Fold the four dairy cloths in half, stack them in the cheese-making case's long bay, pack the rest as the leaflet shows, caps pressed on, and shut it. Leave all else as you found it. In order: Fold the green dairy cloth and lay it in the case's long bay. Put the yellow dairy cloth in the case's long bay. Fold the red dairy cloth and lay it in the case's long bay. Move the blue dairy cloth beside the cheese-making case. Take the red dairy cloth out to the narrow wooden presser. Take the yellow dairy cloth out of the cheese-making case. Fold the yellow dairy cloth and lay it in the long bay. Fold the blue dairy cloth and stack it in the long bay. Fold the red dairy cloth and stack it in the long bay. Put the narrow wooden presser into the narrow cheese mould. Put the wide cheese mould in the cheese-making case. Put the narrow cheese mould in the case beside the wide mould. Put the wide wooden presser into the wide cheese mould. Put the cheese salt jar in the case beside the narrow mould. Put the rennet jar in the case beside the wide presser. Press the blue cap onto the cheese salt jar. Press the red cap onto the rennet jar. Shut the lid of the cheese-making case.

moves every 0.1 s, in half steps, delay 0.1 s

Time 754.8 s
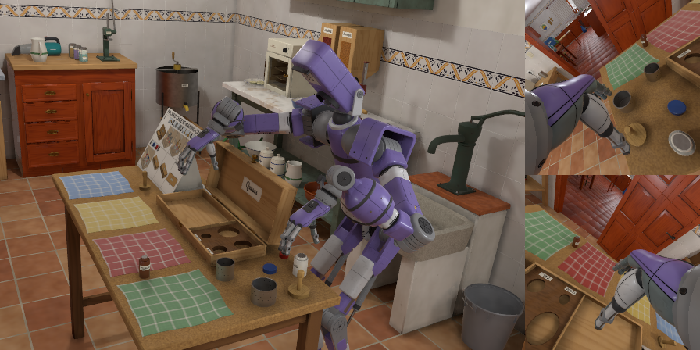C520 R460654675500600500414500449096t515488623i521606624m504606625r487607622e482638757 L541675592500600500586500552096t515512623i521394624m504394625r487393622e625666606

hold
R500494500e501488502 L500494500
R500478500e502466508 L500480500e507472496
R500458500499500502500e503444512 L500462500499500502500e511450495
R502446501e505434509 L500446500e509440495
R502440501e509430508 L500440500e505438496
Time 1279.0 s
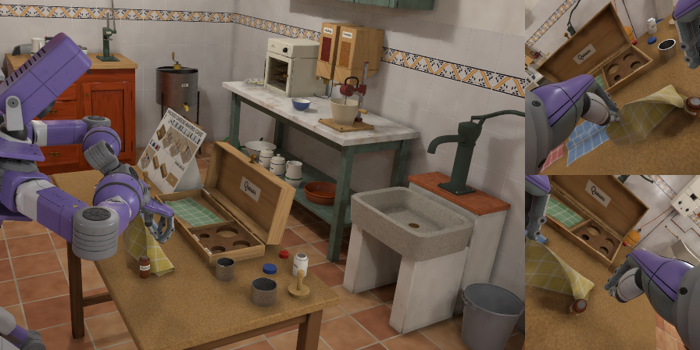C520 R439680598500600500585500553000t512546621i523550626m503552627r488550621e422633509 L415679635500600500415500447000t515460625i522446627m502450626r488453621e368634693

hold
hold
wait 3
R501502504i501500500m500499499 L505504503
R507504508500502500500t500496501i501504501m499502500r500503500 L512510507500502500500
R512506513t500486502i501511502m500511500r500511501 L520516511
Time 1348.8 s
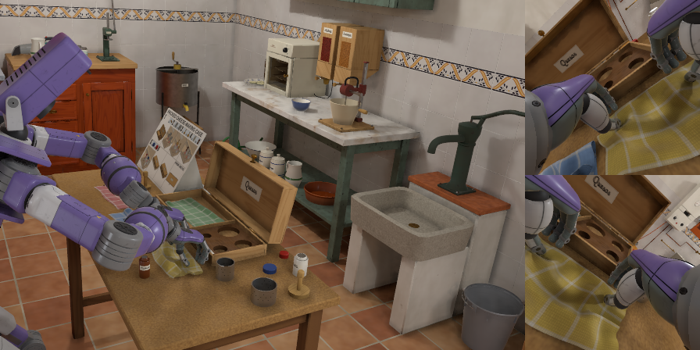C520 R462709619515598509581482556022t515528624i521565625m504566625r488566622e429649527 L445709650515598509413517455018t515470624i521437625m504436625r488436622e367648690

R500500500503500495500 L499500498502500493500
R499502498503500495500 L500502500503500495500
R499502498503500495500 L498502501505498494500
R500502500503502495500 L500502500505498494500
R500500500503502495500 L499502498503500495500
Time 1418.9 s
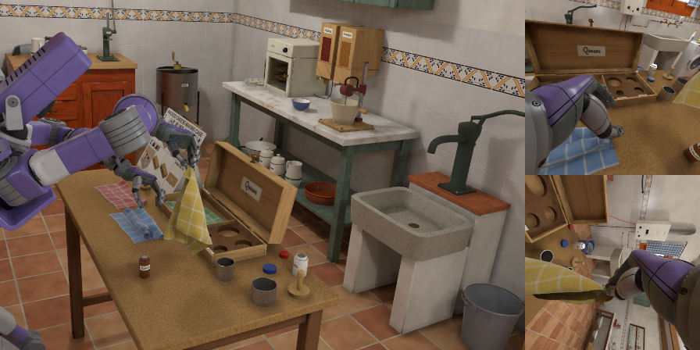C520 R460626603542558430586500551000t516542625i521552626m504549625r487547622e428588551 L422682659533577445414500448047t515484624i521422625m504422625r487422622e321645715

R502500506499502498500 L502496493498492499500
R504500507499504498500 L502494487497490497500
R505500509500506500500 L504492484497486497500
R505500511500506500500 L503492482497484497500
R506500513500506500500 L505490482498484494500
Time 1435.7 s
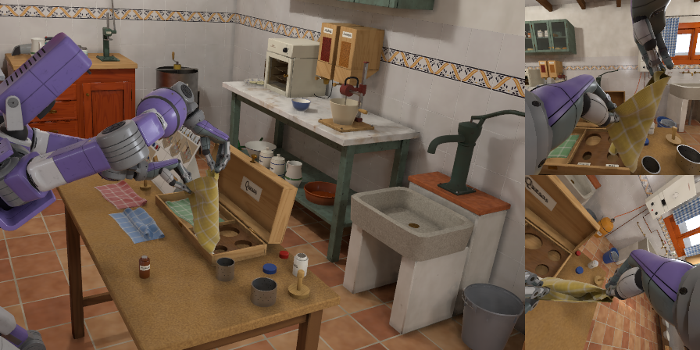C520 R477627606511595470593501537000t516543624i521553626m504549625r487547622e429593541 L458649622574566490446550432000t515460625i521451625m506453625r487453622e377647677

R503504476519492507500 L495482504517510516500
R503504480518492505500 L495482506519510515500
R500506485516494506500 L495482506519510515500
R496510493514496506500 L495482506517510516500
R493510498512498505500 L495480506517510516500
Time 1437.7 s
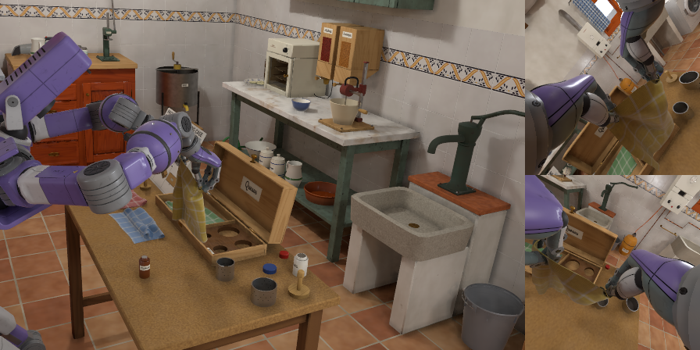C520 R468640605490598516588501548000t515544624i521552626m504549625r487547622e426609517 L451631629529592527406532491000t515460625i521451625m506453625r487453622e379615678

R488514503510498505500 L495484504519510515500e501468489
R488514503511498507500 L495482506517510516500e497468490
R488514503512498507500 L495484506517508516500
R488516502512498507500 L495484506519508515500
R490514501510498505500 L495482504519510515500
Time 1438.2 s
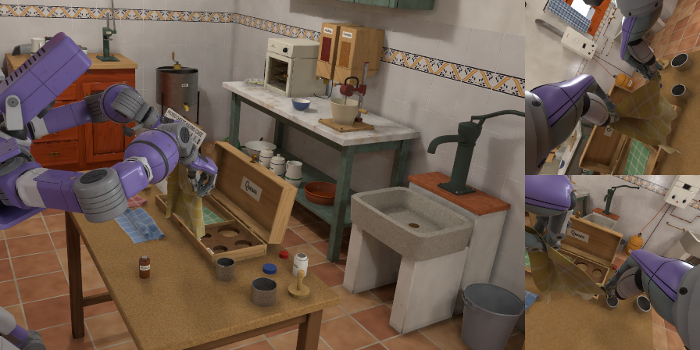C520 R465644607485596526587500549000t515544624i521552626m504549625r487547622e424612513 L449627631519589541402519503000t515460625i521451625m506453625r487453622e379608676

R490516503510498505500 L495484506517510516500
R488516503510498505500 L495484506517510516500
R490516503510498505500 L495484506517508514500
R494514500507500504500 L495486506514506511500
R495512497505500503500 L495488506511504507500
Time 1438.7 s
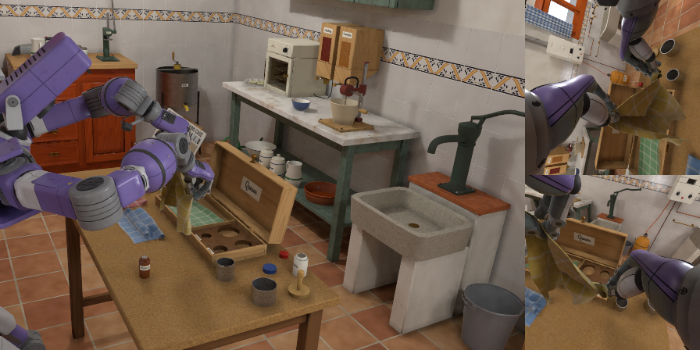C520 R462646608480592534586500551000t515544624i522552626m503549625r487547622e423616510 L448623632511584553401504513000t515460625i521451625m506453625r487453622e379602672

R498512499503500503500 L498490507508504506500
hold
hold
hold
hold
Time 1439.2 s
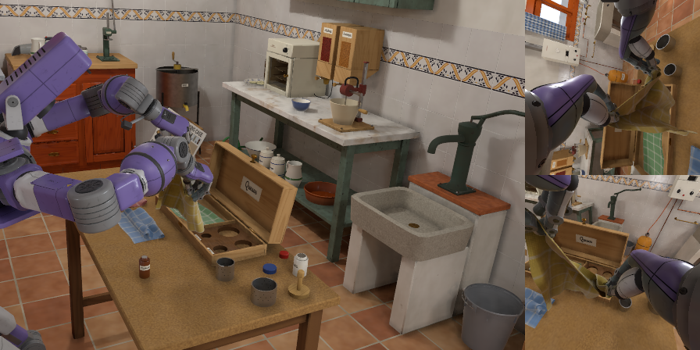C520 R461647609478590537586500551000t515543624i522552626m503549626r487547622e422617509 L448622633509582557401500516000t515460625i522451625m506453625r487453622e379601670

hold
hold
hold
hold
hold
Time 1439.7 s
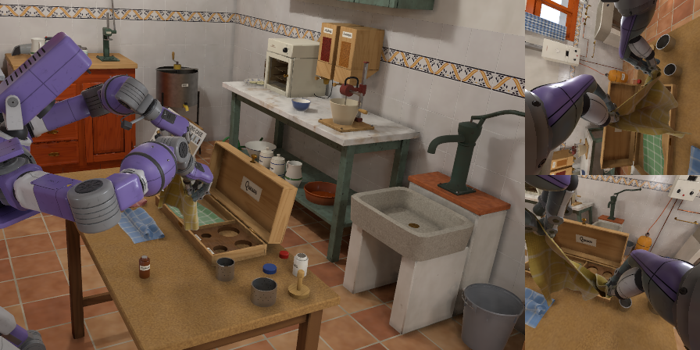C520 R461647609478590537586500551000t515543624i522552626m503549626r487547622e422617509 L448622633509582557401500516000t515460625i522451625m506453625r487453622e379601670

hold
hold
hold
hold
hold
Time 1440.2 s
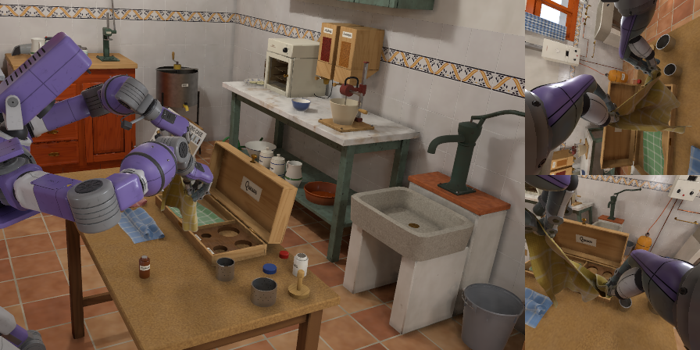C520 R461647609478590537586500551000t515543624i522552626m503549626r487547622e422617509 L448622633509582557401500516000t515460625i522451625m506453625r487453622e379601670

hold
hold
hold
hold
hold
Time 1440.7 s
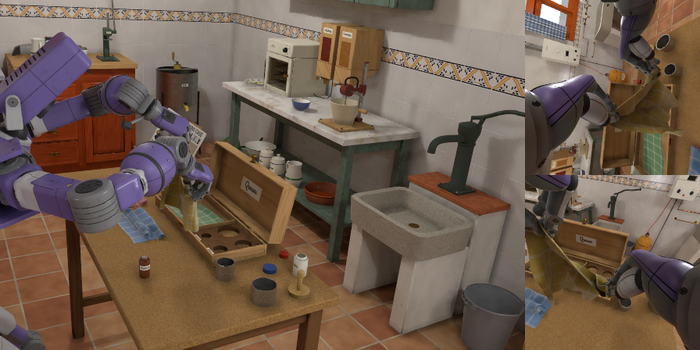C520 R461647609478590537586500551000t515543624i522552626m503549626r487547622e422617509 L448622633509582557401500516000t515460625i522451625m506453625r487453622e379601670

hold
hold
hold
hold
hold
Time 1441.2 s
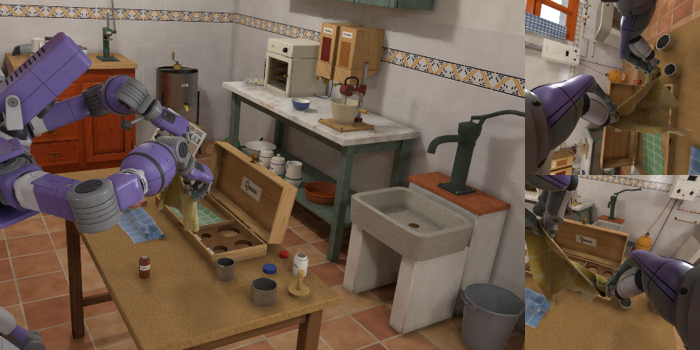C520 R461647609478590537586500551000t515543624i522552626m503549626r487547622e422617509 L448622633509582557401500516000t515460625i522451625m506453625r487453622e379601670

hold
hold
hold
hold
hold
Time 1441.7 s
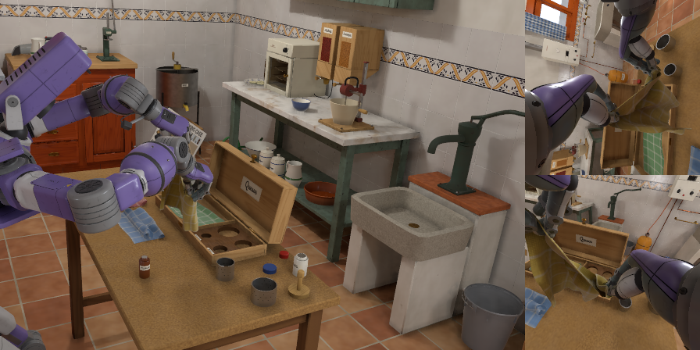C520 R461647609478590537586500551000t515543624i522552626m503549626r487547622e422617509 L448622633509582557401500516000t515460625i522451625m506453625r487453622e379601670

Rt504531484i497478490m501491495
Rt502518491i498489495m501499497r499507501
Rt500495498i499507499m501515501r499521502
Rt499480500i499517500m501518500r499520500
Rt499476501i500517500m501520500r501513499
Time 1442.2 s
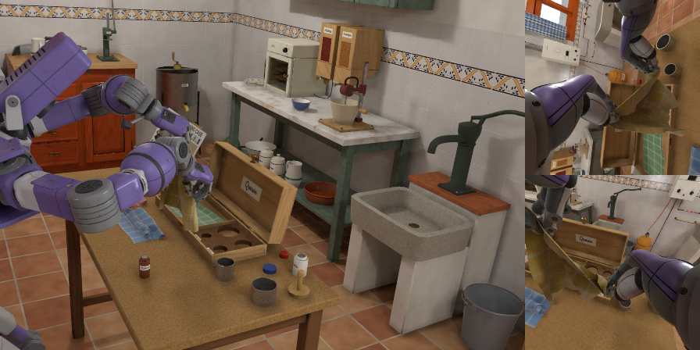C520 R461648608478590537586500551000t515543623i521556626m504557626r486559623e422617509 L448622633509582557401500516000t515460625i521451625m506453625r487453622e379601670

Ri500515499m500511499r501507498
Rt500493500i500506499r501505499
Ri500501499
hold
Rr500501500
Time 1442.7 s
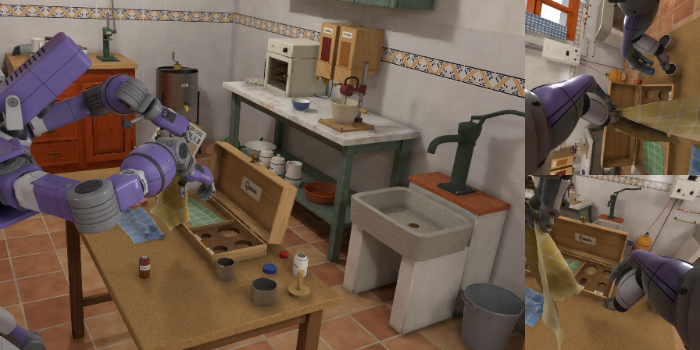C520 R462648608478591536586500551035t515522624i521572625m504572625r488571621e422617509 L448622633509582557401500516000t515460625i521451625m506453625r487453622e379601670

hold
hold
hold
hold
hold
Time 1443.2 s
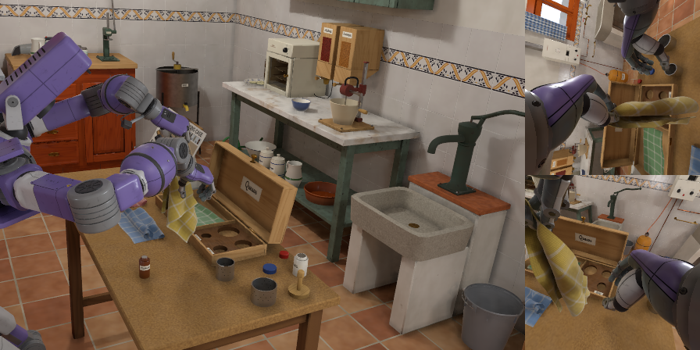C520 R462648608478591536586500551035t515522624i521572625m504572625r488572621e422617509 L448622633509582557401500516000t515460625i521451625m506453625r487453622e379601670

hold
R499500498
R500500492
R499498484
R501498475
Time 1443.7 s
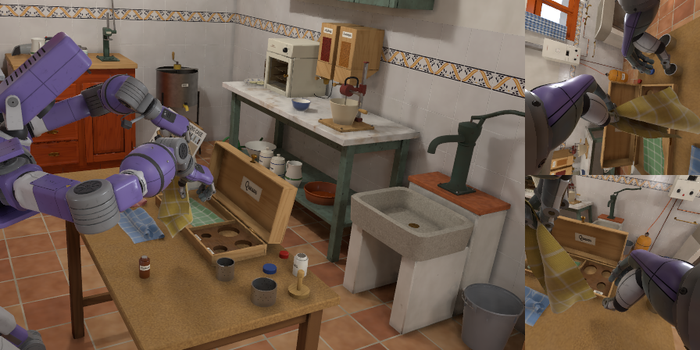C520 R461648607478591536586500551035t515522624i521572625m504572625r488572621e422617508 L448622633509582557401500516000t515460625i521451625m506453625r487453622e379601670

R501498468
R499502467502498499500
R497504470504496501500
R495508476509494502500
R495510483513494502500
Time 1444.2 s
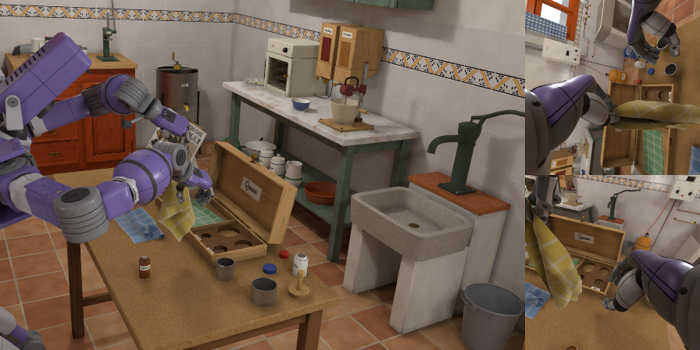C520 R461648599478590538585499552035t515522624i521572625m504572625r488572621e417619503 L448622633509582557401500516000t515460625i521451625m506453625r487453622e379601670

R494512487513492502500
R494512487513492502500
R494514487514492504500
R494514487516492504500
R492514488515494502500
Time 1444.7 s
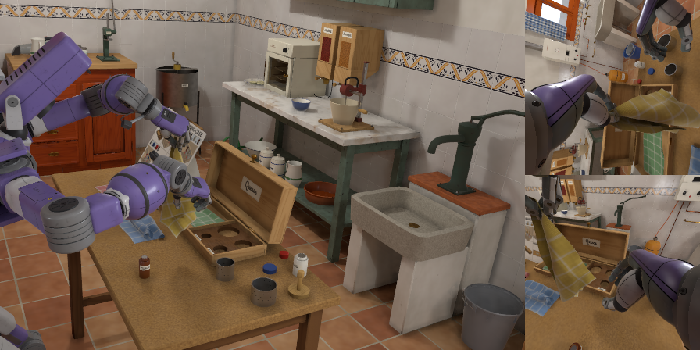C520 R459651596472584547581494558035t515522624i521572625m504572625r488572621e412623497 L448622633509582557401500516000t515460625i521451625m506453625r487453622e379601671

R492512488513494502500
R492514488513492502500
R494514487513492502500
R493514490514492504500
R495512489514494504500
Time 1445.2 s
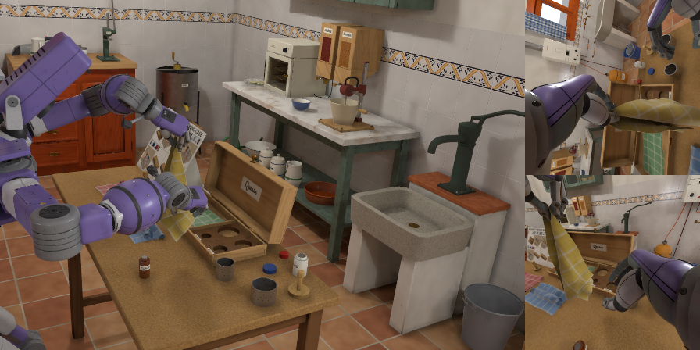C520 R457655593468577556577488562035t515522624i521572625m504572625r488572621e408625493 L448622633509582557401500516000t515460625i521451625m506453625r487453622e379601671

R495512489513494502500
R495510491511494501500
R496508495507496502500
R499504496504498501500
hold
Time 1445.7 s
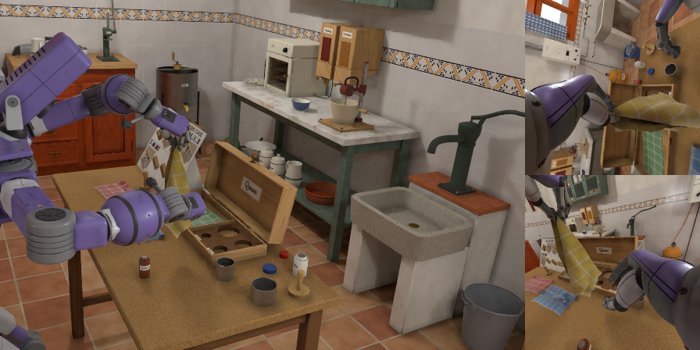C520 R456657591463570561575483564035t515522624i521572625m504572625r488572621e405627492 L448622633509582557401500516000t515460625i521451625m506453625r487453622e379601670

R499502498
hold
hold
hold
hold
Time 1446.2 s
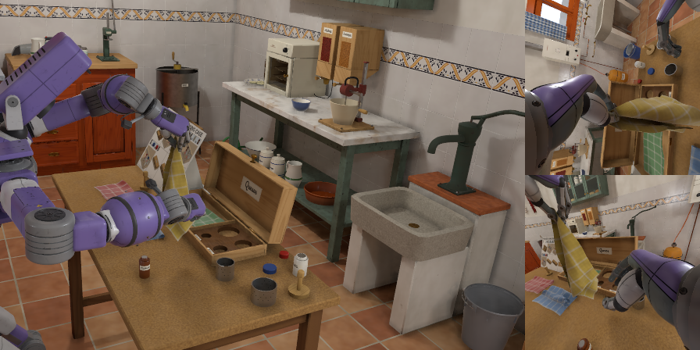C520 R456657591463570561575483564035t515522624i521572625m504572625r488572621e405627491 L448622633509582557401500516000t515460625i521451625m506453625r487453622e379601670

hold
hold
hold
hold
hold
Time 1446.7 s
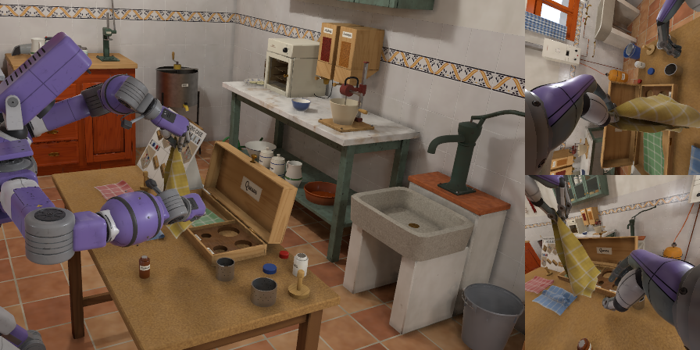C520 R456657591463570561575483564035t515522624i521572625m504572625r488572621e405627491 L448622633509582557401500516000t515460625i521451625m506453625r487453622e379601670

hold
hold
hold
hold
hold
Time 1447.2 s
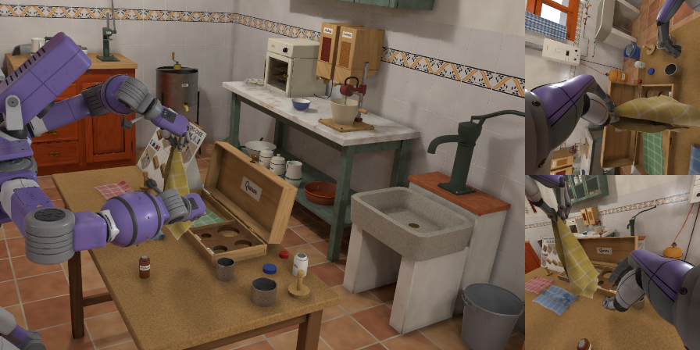C520 R456657591463570561575483564035t515522624i521572625m504572625r488572621e405627491 L448622633509582557401500516000t515460625i521451625m506453625r487453622e379601670

hold
hold
hold
hold
hold
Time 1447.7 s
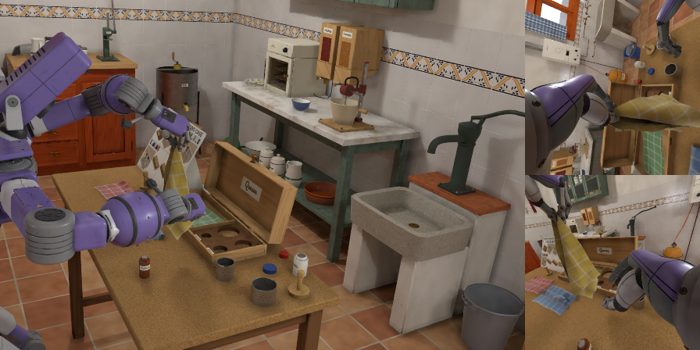C520 R456657591463570561575483564035t515522624i521572625m504572625r488572621e405627491 L448622633509582557401500516000t515460625i521451625m506453625r487453622e379601670

hold
hold
hold
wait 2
R499500504501500502500 L498500501500502500500
R500500508503500503500 L499500502500506500500
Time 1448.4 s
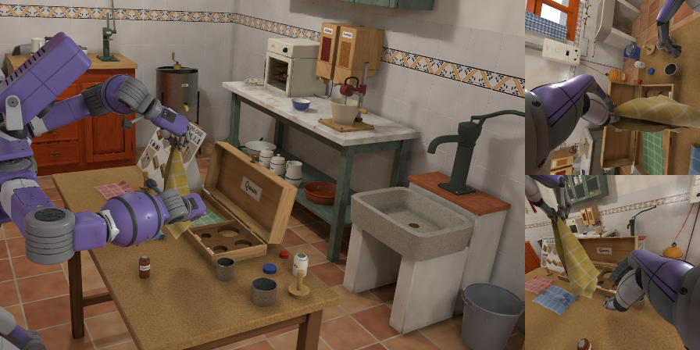C520 R456657591463570561575483564035t515522624i521572625m504572625r488572621e405627491 L448622633509582557401500516000t515460625i521451625m506453625r487453622e379601670

R500502513504500505500 L498500507500512500500
R501504516504500505500 L498500507500514500500
R499504519504500505500 L496500507500516500500
R499502519504500507500 L498498509500516500500
R499502519504500507500 L497500509500516500500
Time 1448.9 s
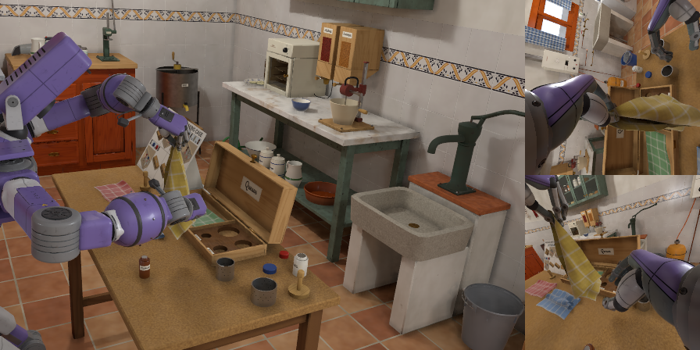C520 R455658595460566563575484564035t515522624i521572625m504572625r488572621e407627493 L447622635516582555404500527000t515460625i521451625m506453625r487453622e377602675

R499502519504500507500 L497500509500518500500
R500504521504500507500 L497500509500518500500
R500504521504502507500 L498500509500516500500
R499502519504502507500 L498500509500516500500e485500521
R499502519504500507500 L497500509500518500500e484502524
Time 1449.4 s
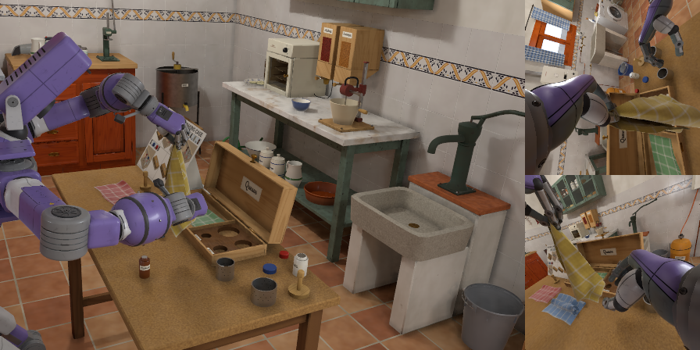C520 R455658600456561566577487563035t515522624i521572625m504572625r488572621e411627496 L447622637524582552409500542000t515460625i521451625m506453625r487453622e374604681

R501502518504500507500 L497498509500516500500
R499504519504500507500 L498500509498516501500
R499504519504500507500 L498502509500518500500
R500504521504500507500 L497500509500518500500
R500502521504500507500 L497498509500516500500
